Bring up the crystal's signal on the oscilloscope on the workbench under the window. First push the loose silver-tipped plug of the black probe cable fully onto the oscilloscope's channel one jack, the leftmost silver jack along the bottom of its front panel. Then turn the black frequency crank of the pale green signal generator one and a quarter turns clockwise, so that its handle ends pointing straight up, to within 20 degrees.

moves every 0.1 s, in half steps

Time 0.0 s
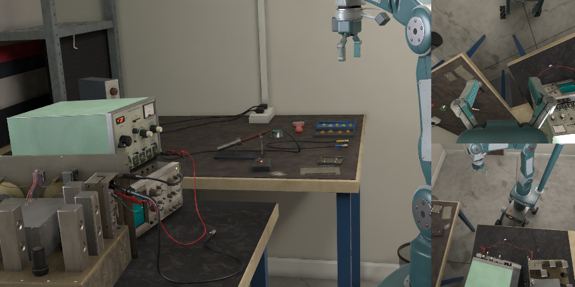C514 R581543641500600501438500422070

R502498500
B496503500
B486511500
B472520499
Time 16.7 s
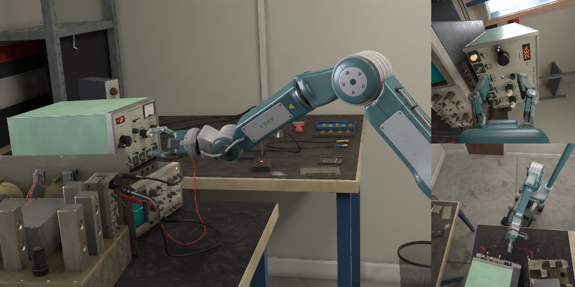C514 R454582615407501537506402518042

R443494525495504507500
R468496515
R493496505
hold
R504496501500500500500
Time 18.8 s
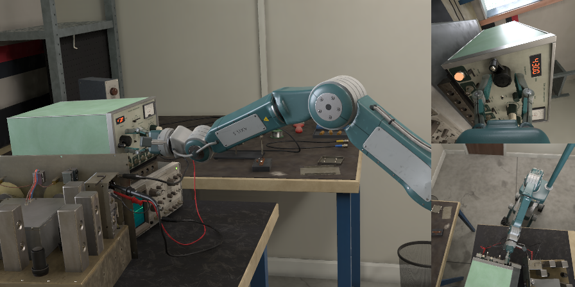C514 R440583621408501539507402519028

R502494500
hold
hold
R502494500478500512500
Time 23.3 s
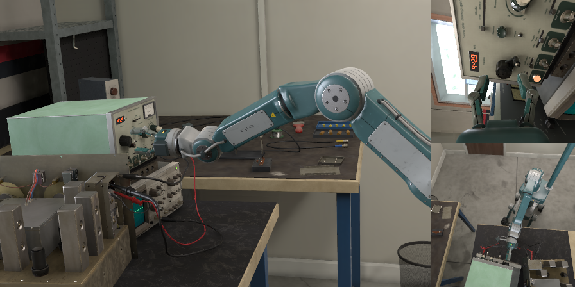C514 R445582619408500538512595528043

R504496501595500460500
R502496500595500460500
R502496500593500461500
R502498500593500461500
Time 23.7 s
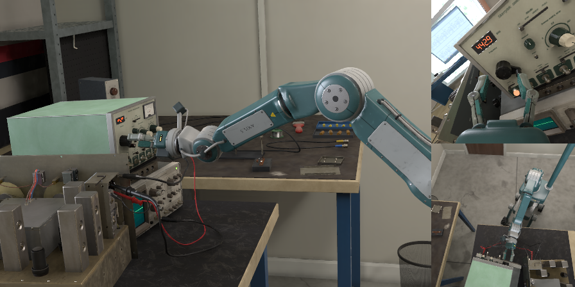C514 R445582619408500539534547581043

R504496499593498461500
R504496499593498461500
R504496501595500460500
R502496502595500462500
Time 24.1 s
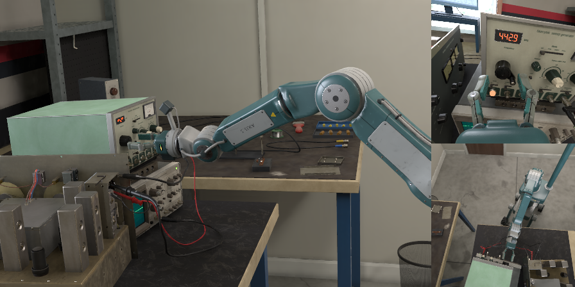C514 R445582619408500539537472589043

R502496500593500461500
R504496499593500461500
R504496499593498461500
R497496505580498467500
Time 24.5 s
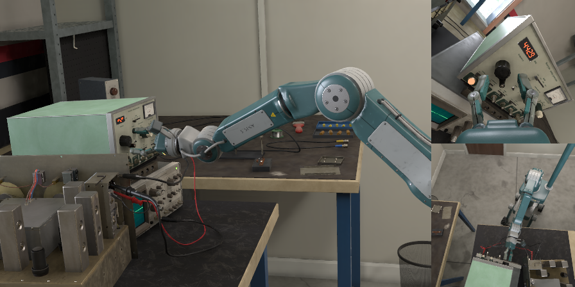C514 R445582619408500538519413546043

R485496508557500477500
R479498509532500487500
R483498507
R491496506502500500500
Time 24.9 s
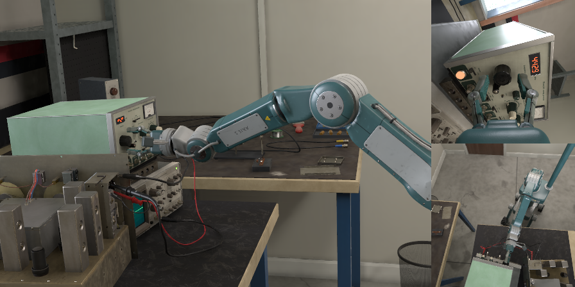C514 R441582621408500538508402519043

hold
hold
hold
R504496499500500500460
R504496499500500500460
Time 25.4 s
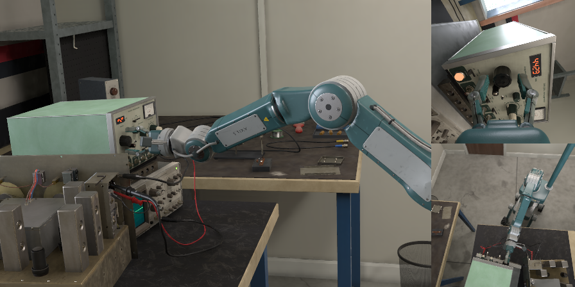C514 R440582621408500538508402519042

R502496502500500500460
R502496502500500500467
R502494502
hold
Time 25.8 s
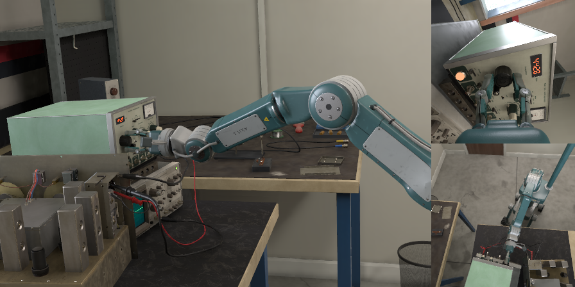C514 R440583621408501538507402519028

R502494502479500509500
R502494502441500526500
R502494502415502538500
R502494502405502542500
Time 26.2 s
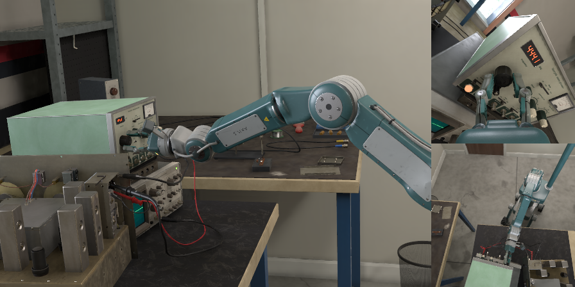C514 R440583621408501538525425561028

R502494502405502542500
R502494502405502542500
R502494502405502542500
R502494502407502541500
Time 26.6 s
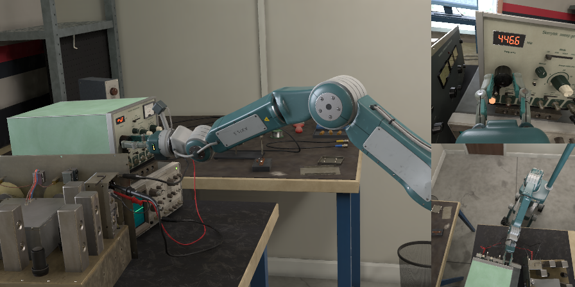C514 R440583621407501538537483591028

R502494502405502542500
R502494502405502540500
R502494502407502539500
R502494502407502539500
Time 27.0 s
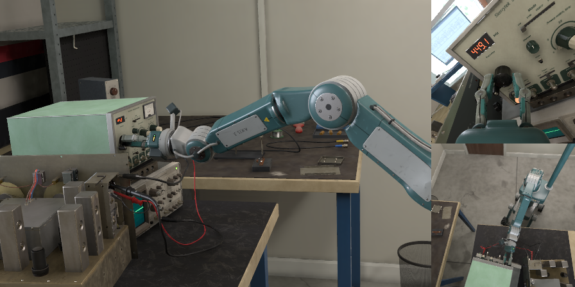C514 R440583621407500537528565571028

R502494500405502540500
R502494500405502540500
R502494500407502537500
R502494500405502538500
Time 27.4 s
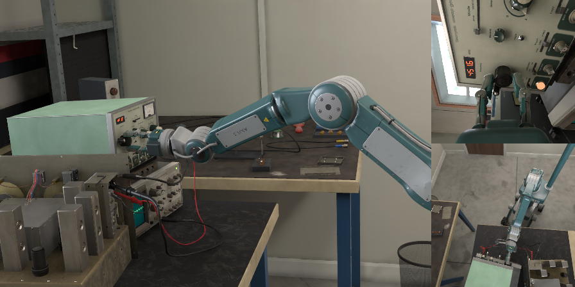C514 R440583621408500538503600508028

R502494500403500540500
R502494500405500540500
R502494502407500539500
R502494502407500539500
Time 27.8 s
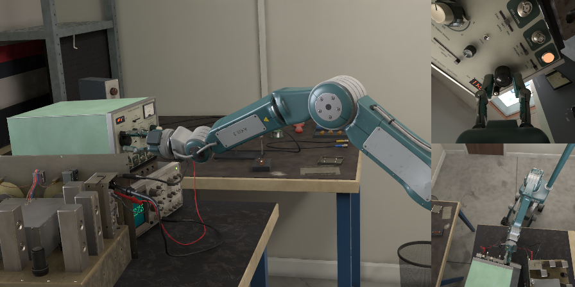C514 R440583621408500538476577441028

R502494502426500530500
R502494500464500516500
hold
hold
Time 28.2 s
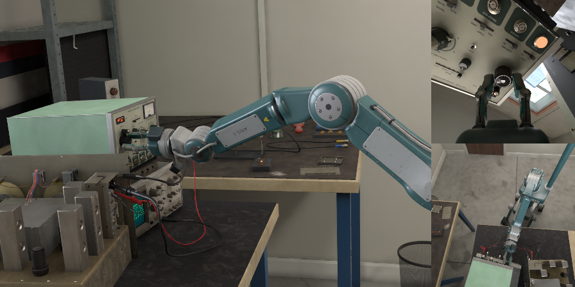C514 R440583621408500538469557424028

R502494502502500500520
hold
hold
hold
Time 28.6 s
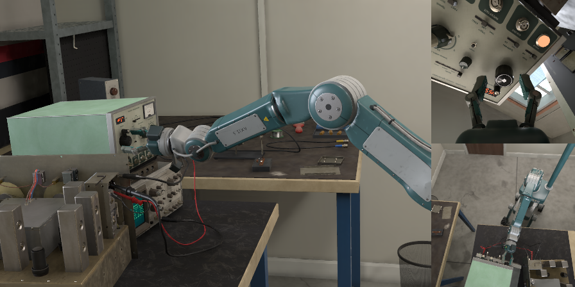C514 R440582621408500538469558425048

R508498499
R525498490
R546494482
R563480476
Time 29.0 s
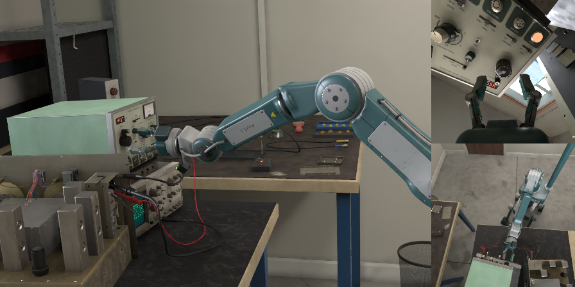C514 R446582618408500538469558425048

R574468472
R582462468
R584464468
R578468469
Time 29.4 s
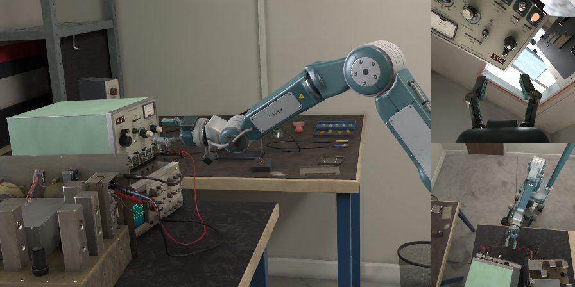C514 R464575611408500539469558425048

R565476473
R538486486
hold
hold
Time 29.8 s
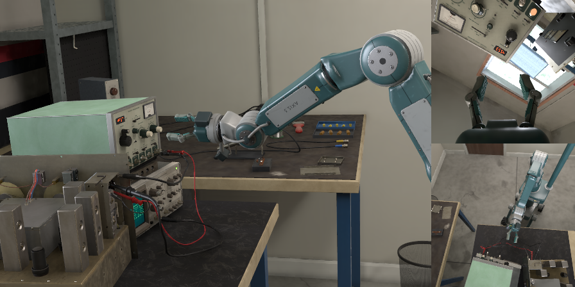C514 R470573609408500538469558425048

hold
hold
hold
hold
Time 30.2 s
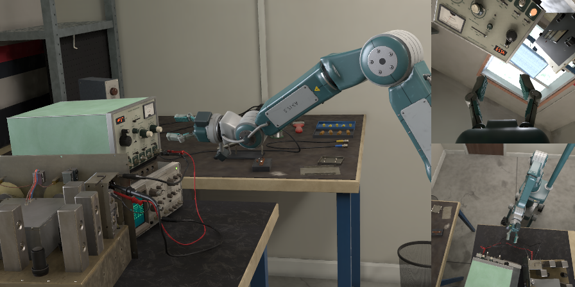C514 R470573609408500538469558425048

hold
hold
hold
hold
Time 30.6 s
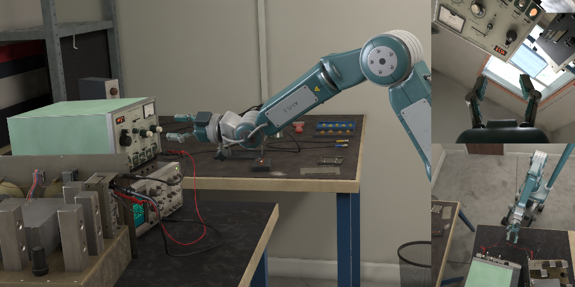C514 R470573609408500538469558425048

done
